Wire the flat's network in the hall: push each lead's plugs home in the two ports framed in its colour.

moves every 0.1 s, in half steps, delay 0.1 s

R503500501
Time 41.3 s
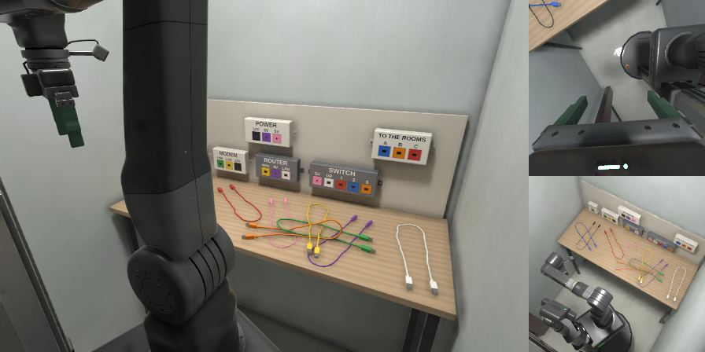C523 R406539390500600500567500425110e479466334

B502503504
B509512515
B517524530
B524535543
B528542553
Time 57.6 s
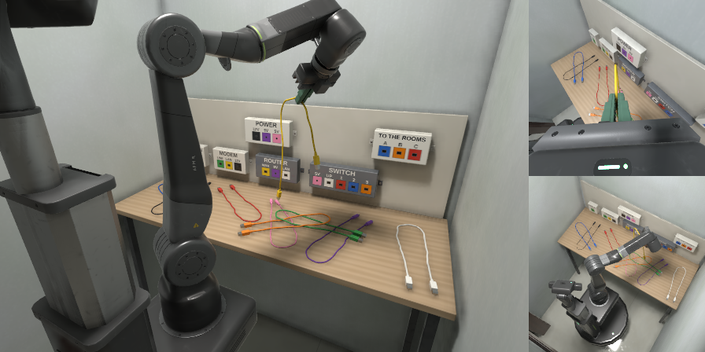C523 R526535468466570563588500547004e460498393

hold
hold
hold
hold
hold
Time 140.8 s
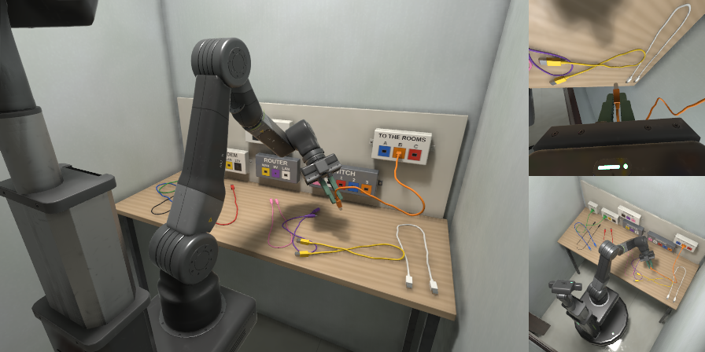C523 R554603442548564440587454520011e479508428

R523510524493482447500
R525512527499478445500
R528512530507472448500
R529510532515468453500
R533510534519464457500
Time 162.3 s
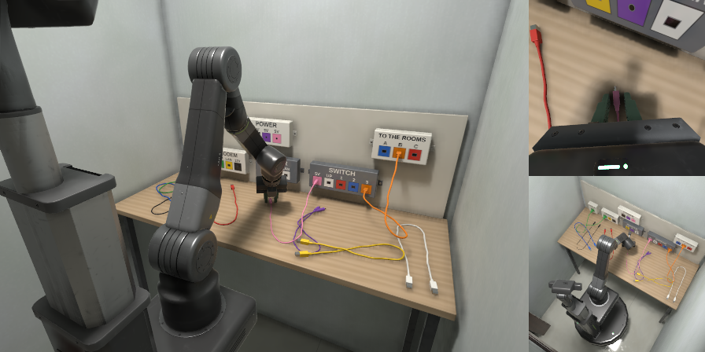C523 R505637508498588547600500505026e472510436

R499498498500500500474
hold
hold
hold
hold
hold
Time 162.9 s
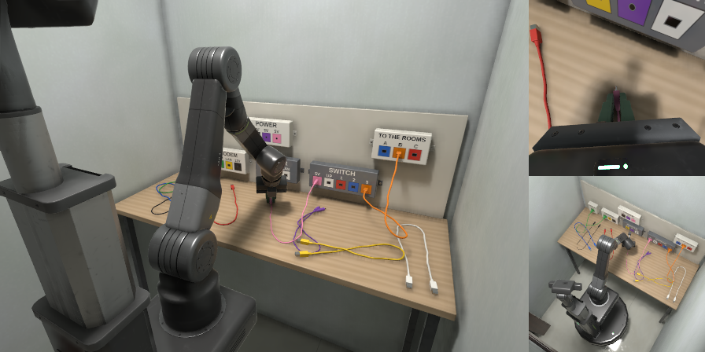C523 R505637508498588547600500505011e472510436

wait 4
R500482496
R501462493
R500436488502502499500
R499416489500506500500
R496400497500516500500
R496392509500526500500
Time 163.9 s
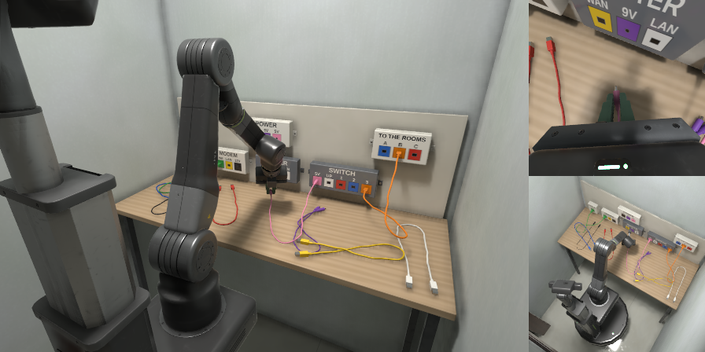C523 R505621506499588547600500501011e466503422

R494388515502532499500
R494386517502534499500
R493386520503536501500
R494388522503536501500
R499408526500530500500
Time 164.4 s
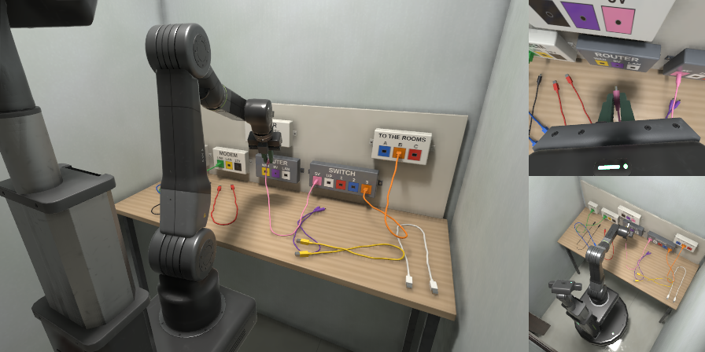C523 R503590511514588546595500470011e458499408

R506436531500524500500
R514474541502514499500
R519504542500506500500
R518512531
R510506517
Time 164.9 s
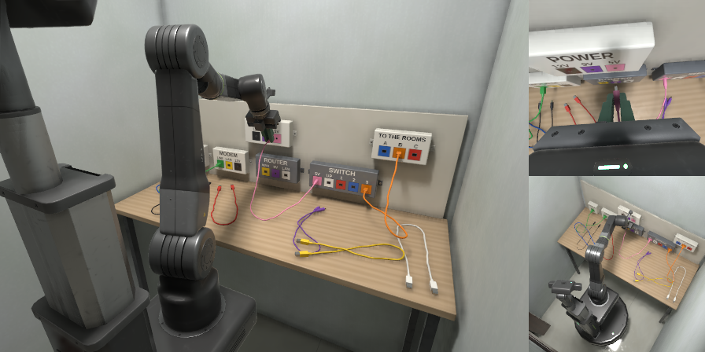C523 R506580521521588543590500456011e459501415

R504500507
R500498500502500499500
hold
hold
hold
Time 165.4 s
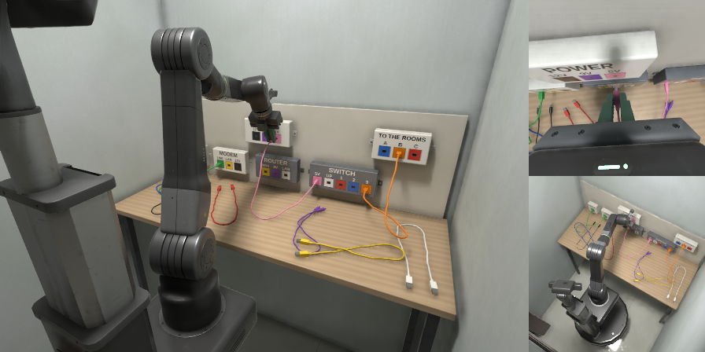C523 R507580523522587543590500456011e459501416

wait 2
R505500509
R509500516
R509500516
R507500512
R505502509
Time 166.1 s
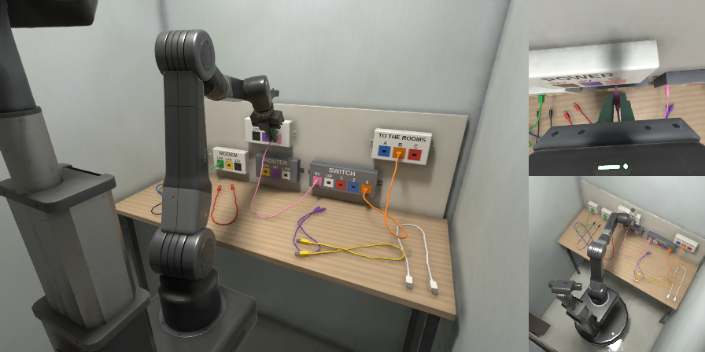C523 R509581526522588543590500456011e460502420

R505502509
R504500507
R504498507
R505498509
R505498509
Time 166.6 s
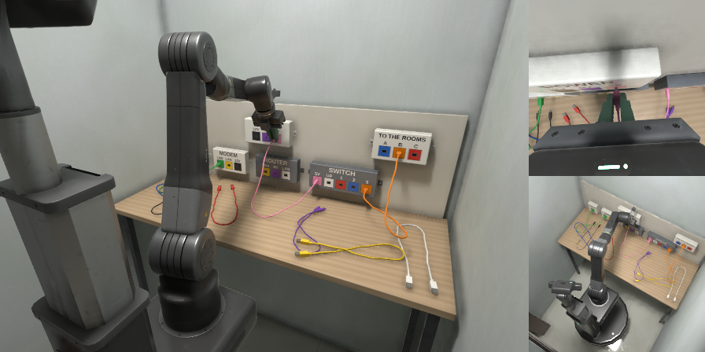C523 R510581528521588543590500456011e461503422

hold
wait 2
R509498516
R512498521
R511498519
hold
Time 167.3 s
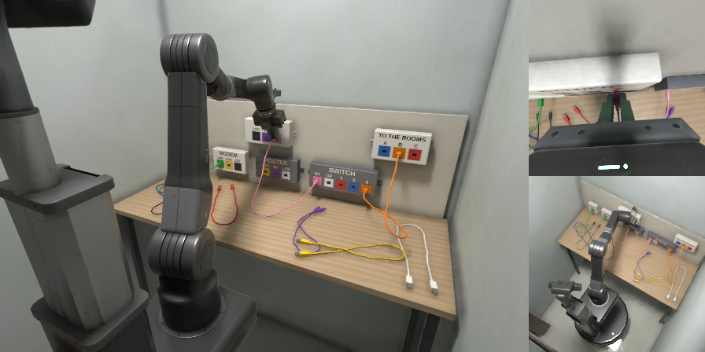C523 R510581529521589542590500456011e462504424

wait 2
R509498516
R511498519
hold
R510498517
R504500507
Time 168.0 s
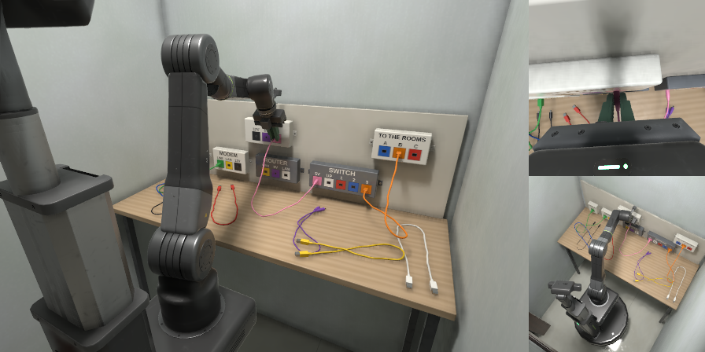C523 R510581529521589541590500455011e462504425

R499500498
R500500496
hold
hold
R501498497500500500513
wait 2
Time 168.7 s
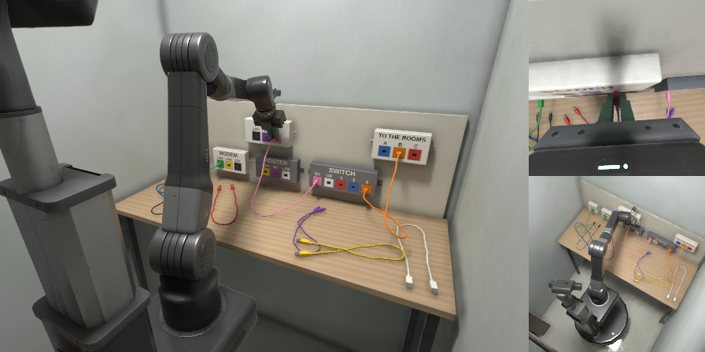C523 R510581529522587543590500456011e461503423

hold
hold
hold
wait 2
R494486490
R490474478
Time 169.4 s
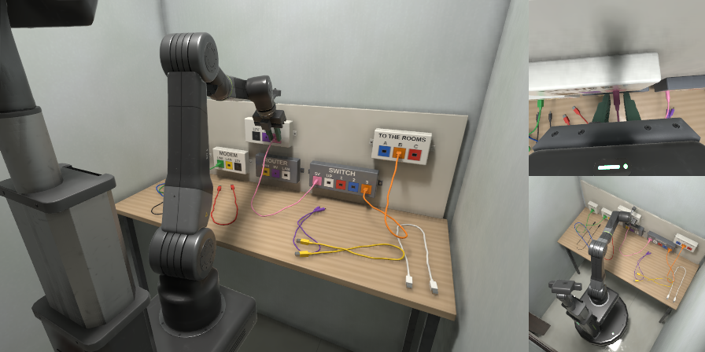C523 R510580528522588543590500456024e461503422

R490464458498496501500
R497466437498488501500
R512486415497478502500
R527510402493470504500
R535528395490466503500
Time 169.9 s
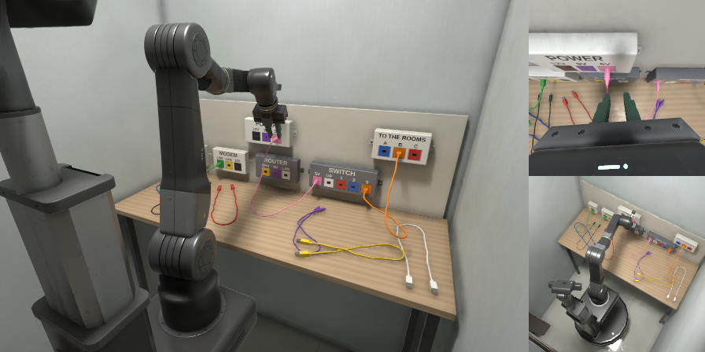C523 R512575510513589544595500470024e459499407

R537540394489464501500
R537548394491464500500
R536554397491464500500
R536560402491464500500
R536566404490466499500
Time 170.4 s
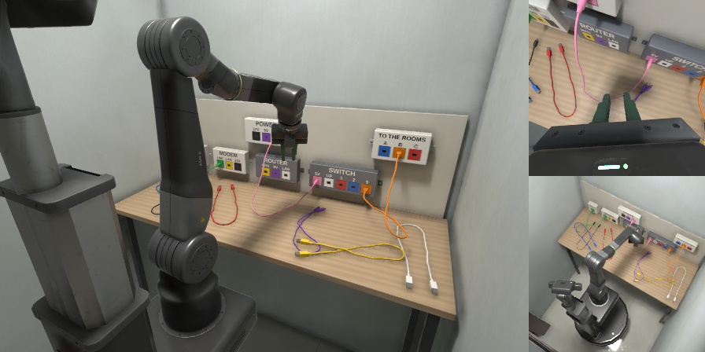C523 R522589481498592538600500504024e461498400

R532570406490468499500
R531572409490468499500
R531576412492468498500
R529582417493470495500
R524582432494476497500
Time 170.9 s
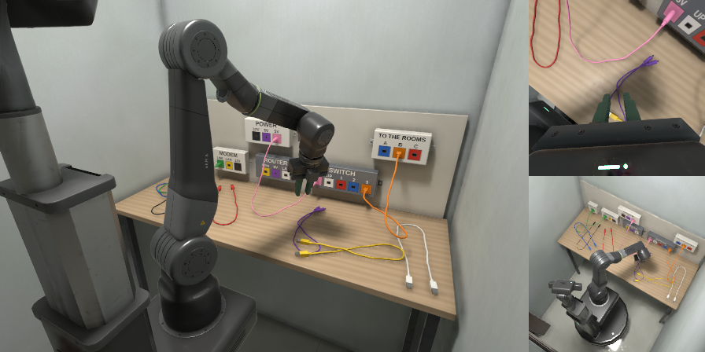C523 R531610456489595530594500534024e470500403

R518578451495482498500
R509562472496490497500
R501540490
R499518498
R500504500
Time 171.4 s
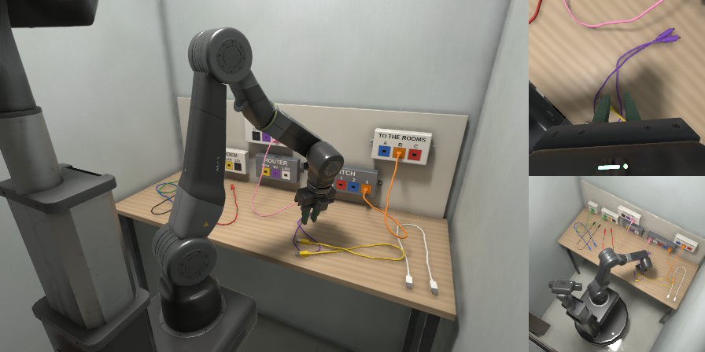C523 R533625449488596526591500542024e479503408

hold
hold
R495508507
R494520515500504500500
R493532520500506500500
R492536518500506500500
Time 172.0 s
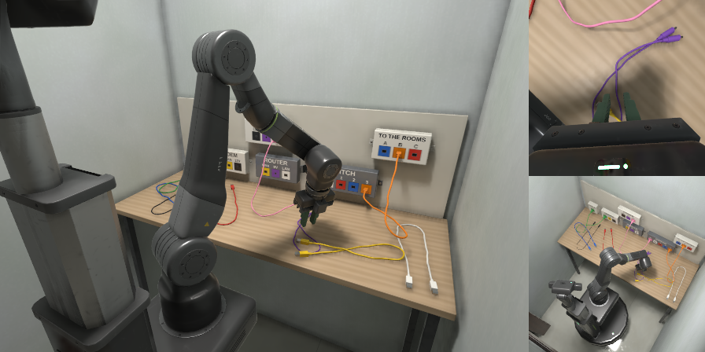C523 R533629452489596526592500540024e482504411

R495536512
R497530504500502500500
R498524501
R497516499
R499508498
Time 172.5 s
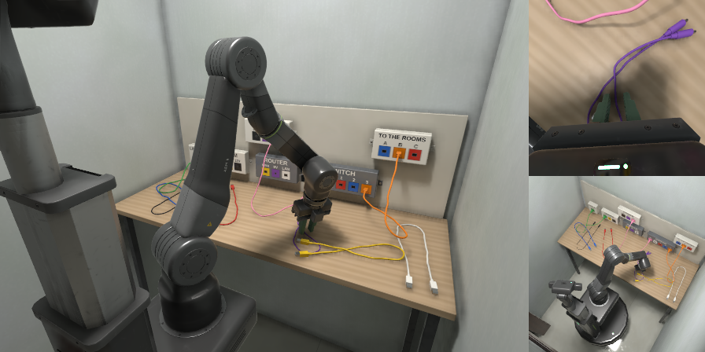C523 R532637453489596526593500538024e487507416

hold
hold
R497498499500500500476
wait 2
R500498500
hold
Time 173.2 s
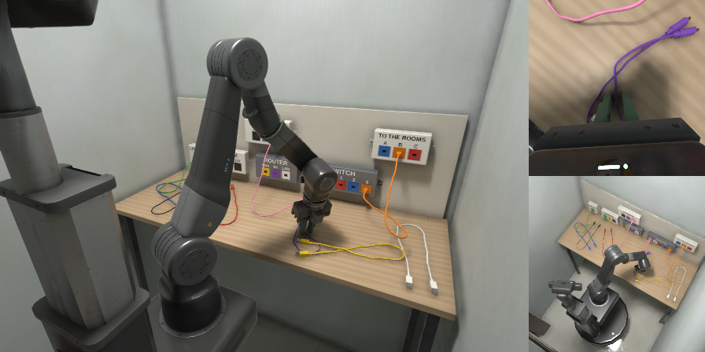C523 R532637453489596526593500538003e487507416

hold
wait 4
R497486499
R499472498500502500500
R505464493500508500500
R512462489500516500500
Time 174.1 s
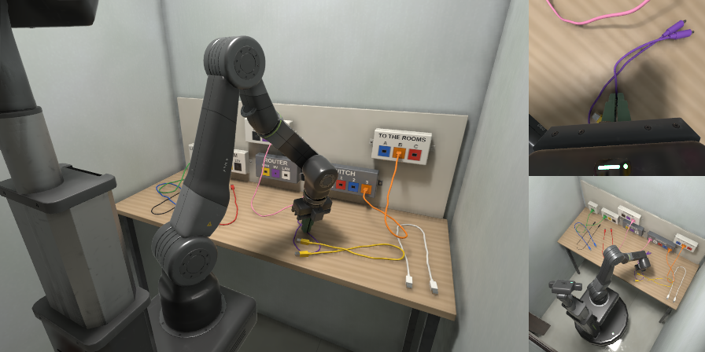C523 R532634453489596526593500537003e484505413

R518474483500526500500
R522490478500534500500
R526514481500538500500
R526530485499536498500
R519530489499528498500
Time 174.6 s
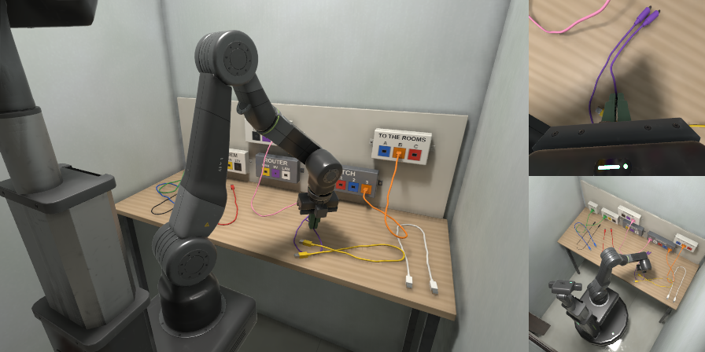C523 R539632448497596529600500508003e484505411

R512522493500518500500
R505512497500508500500
hold
hold
hold
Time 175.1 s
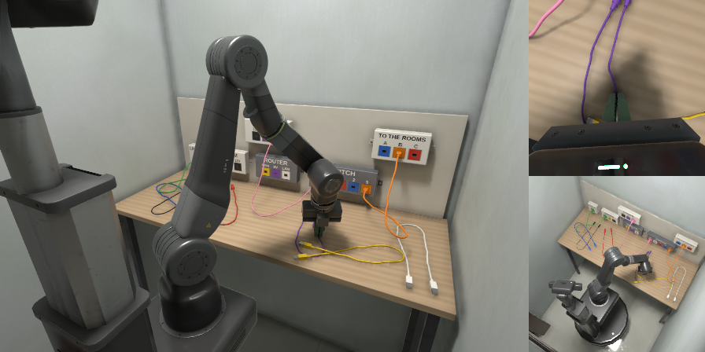C523 R541636447501596528600500497003e487506412

hold
hold
R499500498500500500521
hold
hold
hold
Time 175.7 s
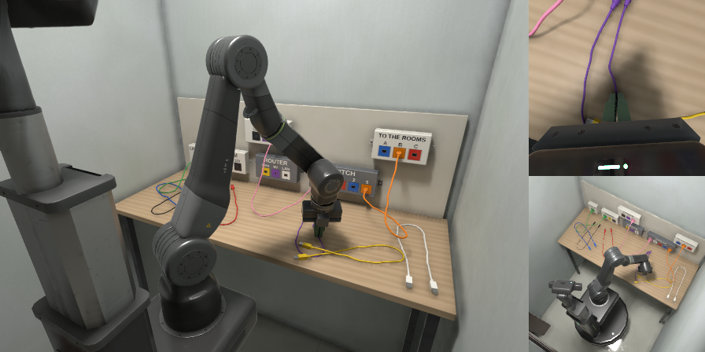C523 R541636447501596528600500497003e487506412

hold
hold
R497492499
R497478495
R498456492500500500512
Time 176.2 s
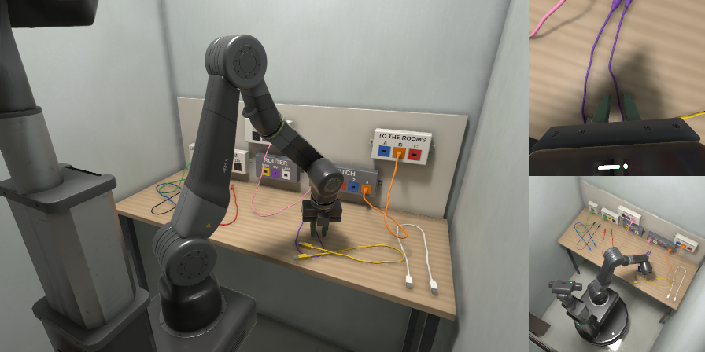C523 R541634447501596528600500497024e485505411

R499428489
R498418492
R497432495
R499458498
R500482500
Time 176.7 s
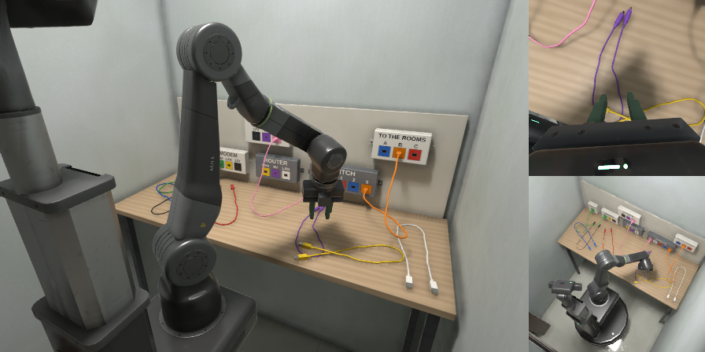C523 R541616445501596528600500497036e474501403

hold
hold
hold
R500500521503510496494
R501500547505522493500
R501500580510534490500
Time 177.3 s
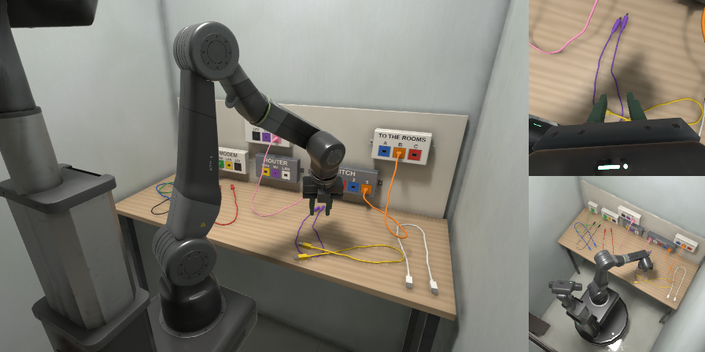C523 R541616450505595530599498489036e473500404

R502500606517546486500
R504502617525548488500
R504504617532544491500
R507516602531534494500
R508530580526524497500
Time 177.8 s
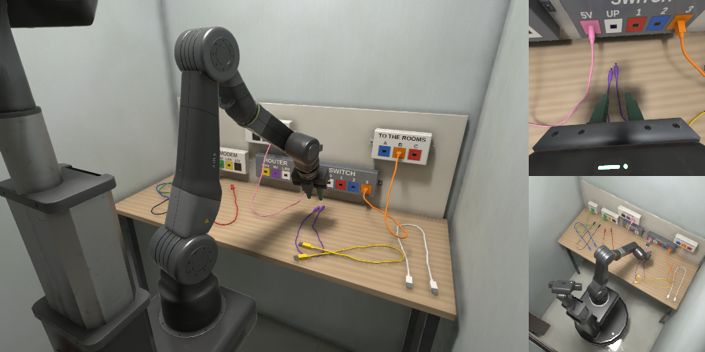C523 R543618480528586543587497450030e474503415

R509534548515514498500
R507530521
R503516505
R500504500502500499500
hold
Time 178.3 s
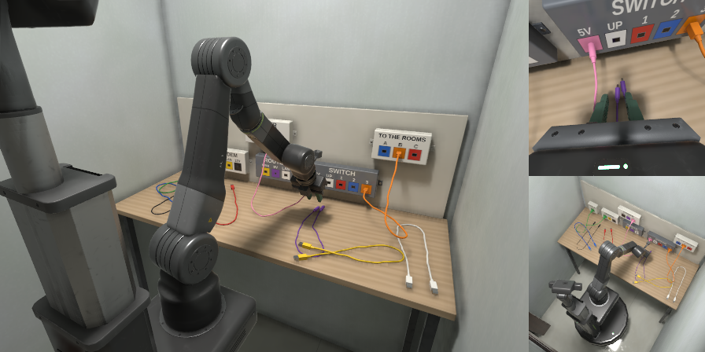C523 R545624487532582547583500445030e478506422

hold
R497510499505496497490
R497524502510494494500
R498528501512494493500
R497530499510494494500
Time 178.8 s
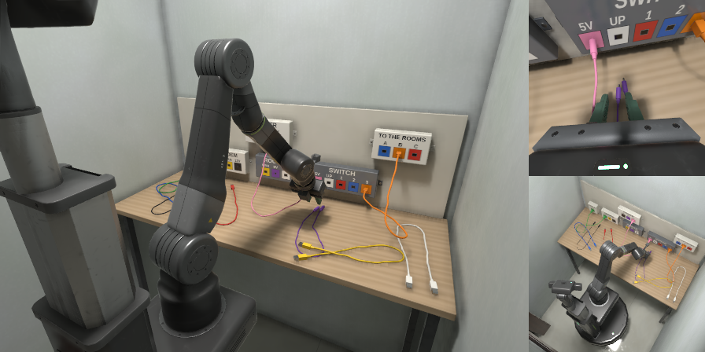C523 R544629487533578553585500447026e481507424

R497528502509496495500
R499526503505498497500
R498522501
R497516499
R497510499
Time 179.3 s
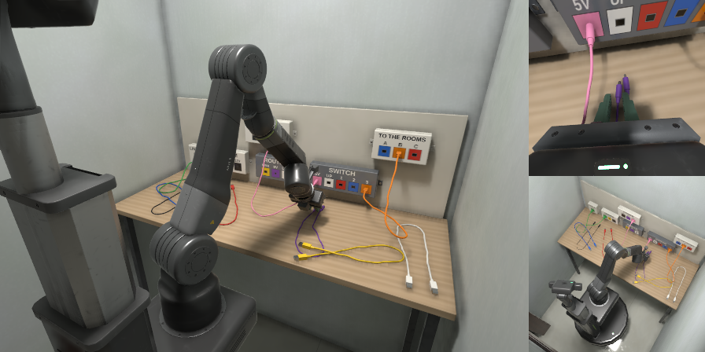C523 R544636488534575557586500449020e487510426

R499504498
R499500498502500499540
hold
hold
hold
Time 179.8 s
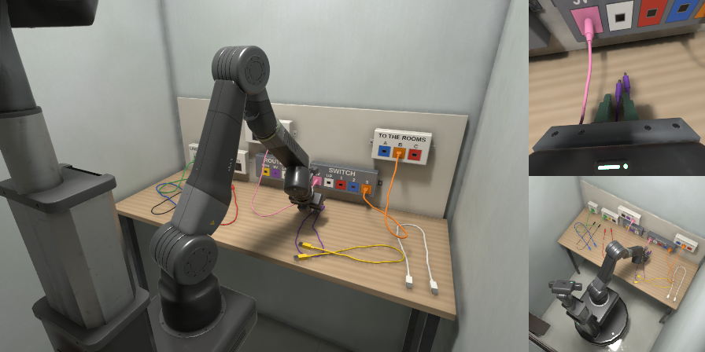C523 R544636488534574558586500449020e488510426

hold
hold
hold
hold
hold
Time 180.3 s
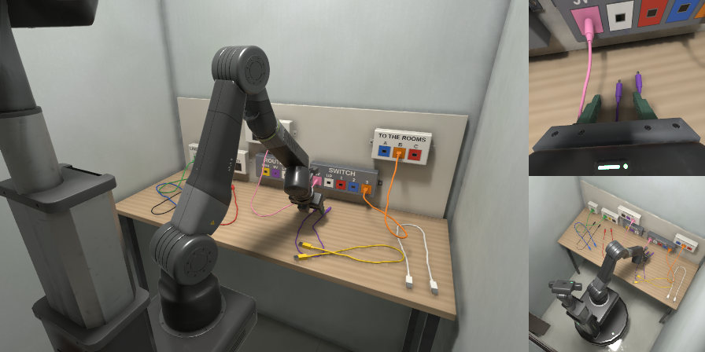C523 R544636488534574558586500449060e488510426

hold
hold
R499488498
R499478498498500501470
R498472497495502503500
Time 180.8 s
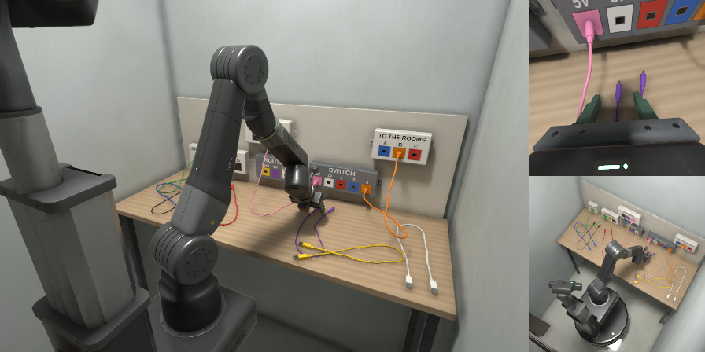C523 R544634488534575557586500449060e486509425

R498468497491504505500
R499464498491504505500
R501464497490506506500
R503468496490506506500
R503480496493504504500
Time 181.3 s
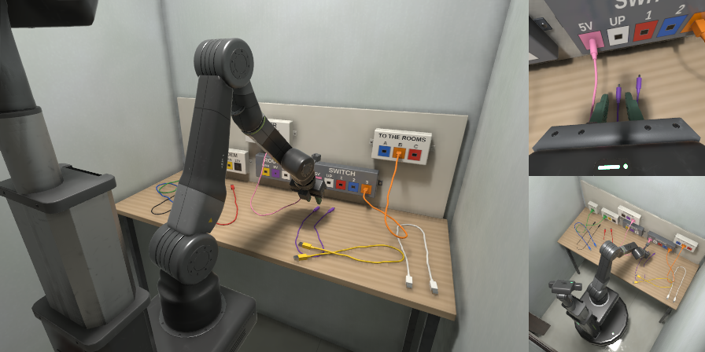C523 R544625487531581549584500446030e478506422

hold
hold
hold
R502508503502498499500
R508520509503494496500
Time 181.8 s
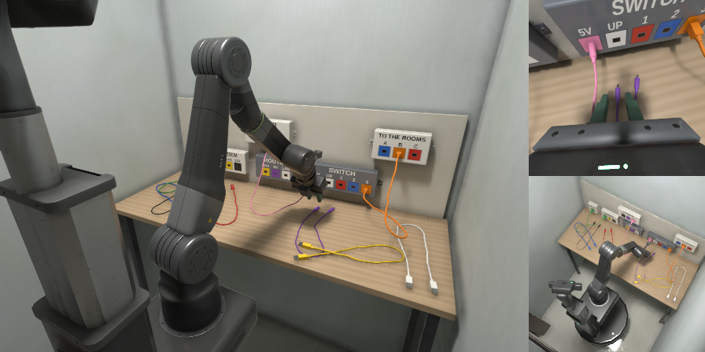C523 R545625487531582548584500446030e479506423

R512532514504492495500
R511538515505490497500
R508534509
R502528503502496499500
R498522501
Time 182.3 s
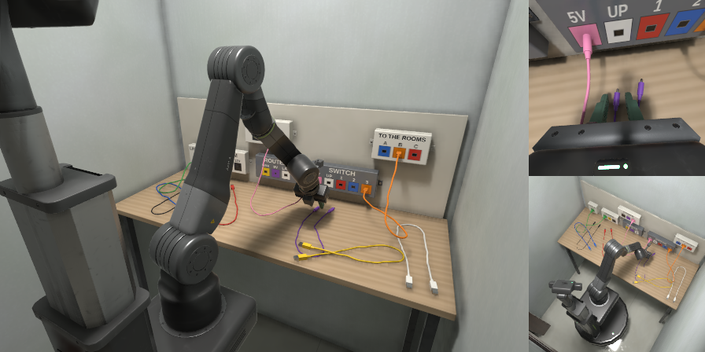C523 R547634490530580553587500451030e486511429

R499516498
R499506498
hold
hold
R497498499500500500470
hold
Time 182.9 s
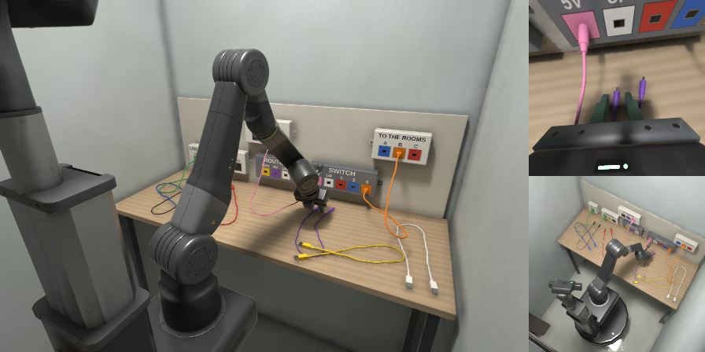C523 R547637490530580553587500451030e487512430

hold
hold
hold
hold
hold
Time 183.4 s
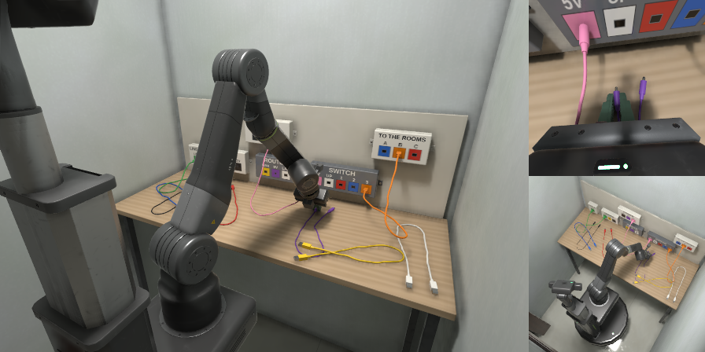C523 R547637491530580553587500451010e487512430

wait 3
R498482497
R495462491
R492436486
R491412484
R486396480501500502500
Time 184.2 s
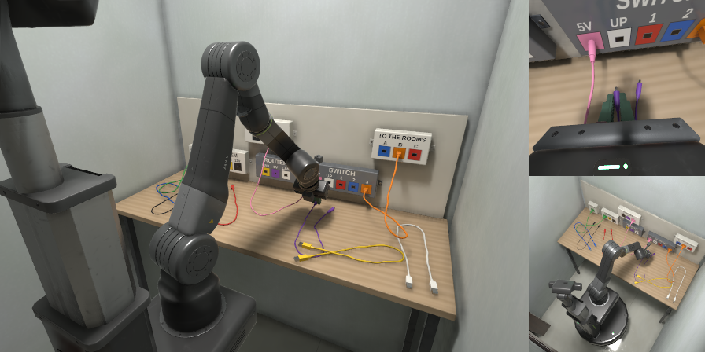C523 R546623488530580553587500451010e479506421

R484390475
R479392466
R470400462500498500500
R453412465
R437420473
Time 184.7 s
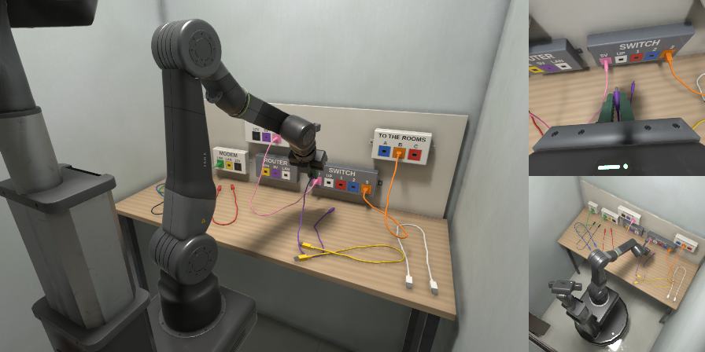C523 R538595479529579554588501452010e460498399

R425418485497500499500
R418418498
R423434518
R430454539
R430484563501498502500
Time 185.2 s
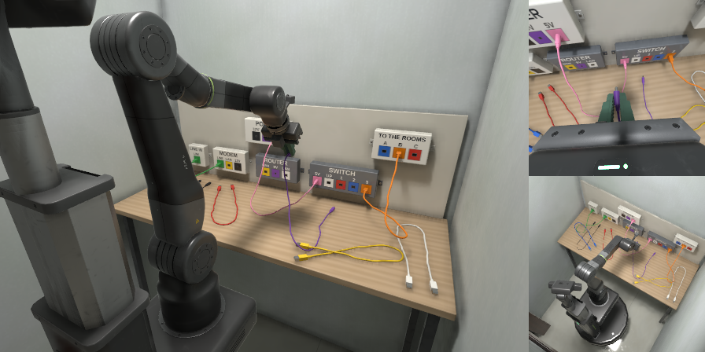C523 R517576482529580552588499452010e449498381

R424510573
R410522555
R395526529
R394532507
R402542500501498502500
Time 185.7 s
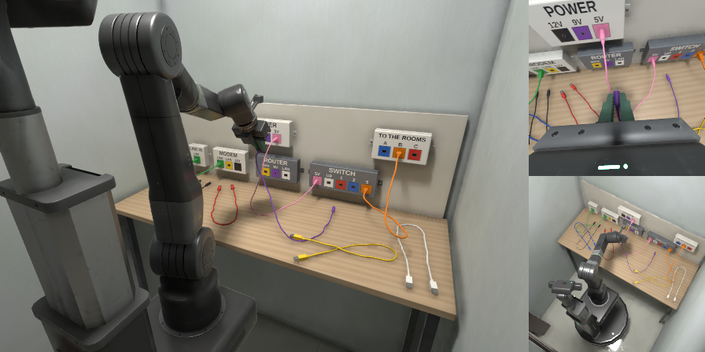C523 R492581493529580553588499452010e452498382

R416564513
R429582529
R446588530498496501500
R467584523
R514568513497498504500
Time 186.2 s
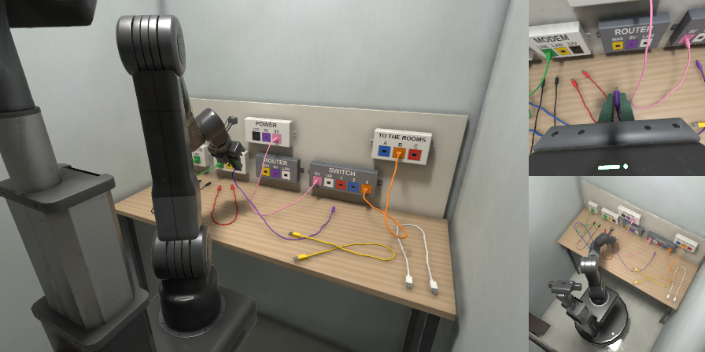C523 R474601499528580553589499454010e452498397

R561550511
R589534528
R596526552
R590524566502500499500
R577524572
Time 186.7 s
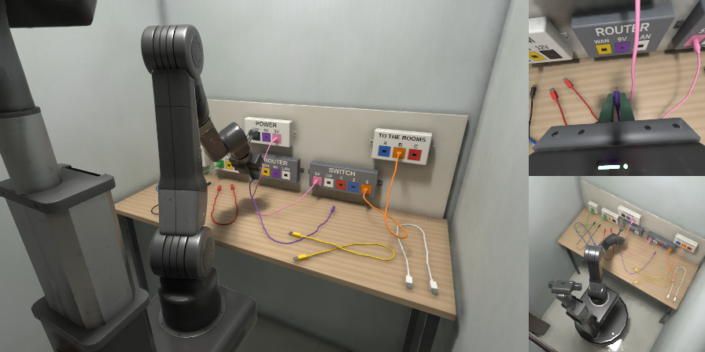C523 R496612510526581553589501455010e458501418

R557524564501500497500
R538524555
R522514536
R514504520
hold
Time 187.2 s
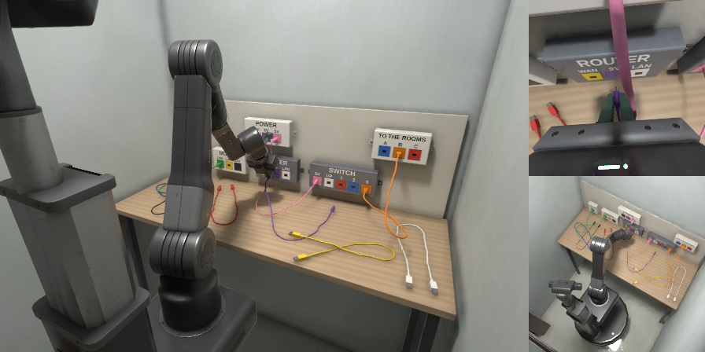C523 R506617523527581553589500455010e463507432

R500498500
hold
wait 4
R505498509
R510500517
R509500516
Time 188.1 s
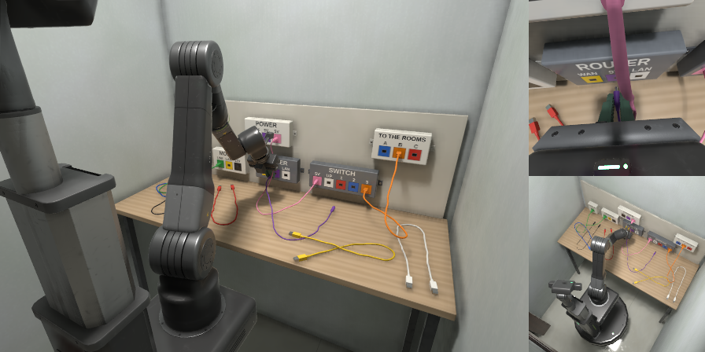C523 R506617525527580553589500455010e463508434

R506498510
R503500505
R503502505
R504502507
R503502505
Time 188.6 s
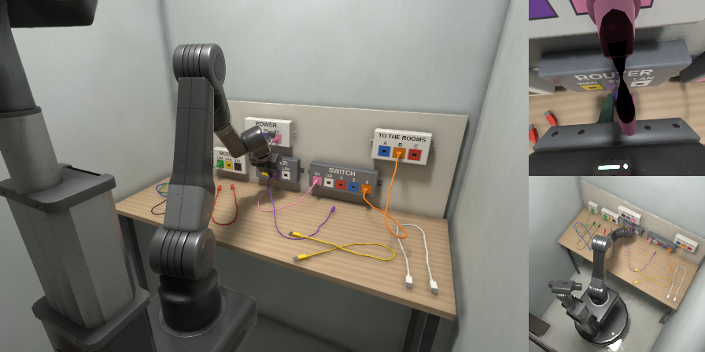C523 R508618528527580553589500455010e464509436

R502500503
R503498505
R504498507
R505498509
hold
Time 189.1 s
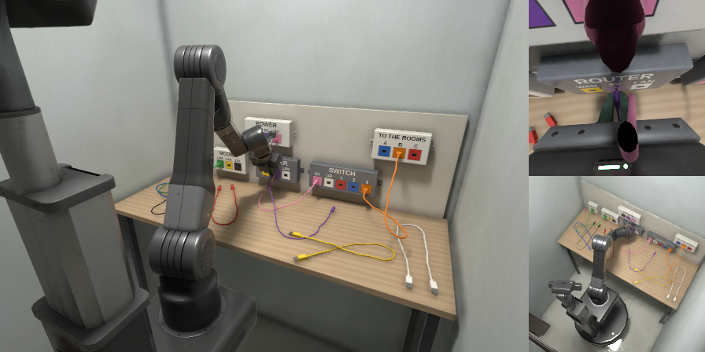C523 R508618529527581552589500455010e464509437

hold
hold
R506500510
R507500512
R507500512
hold
